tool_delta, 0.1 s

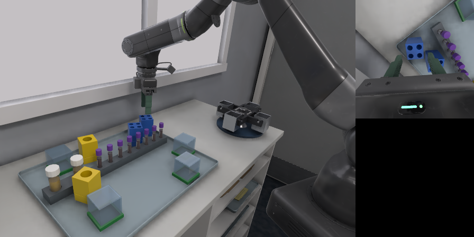R -89 327 787, 0 100 0, 33 0 -94, 59. Base. Camera 1264, 3 42 91, 100 -8 0

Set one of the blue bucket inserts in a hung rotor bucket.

R500500503 B500500500
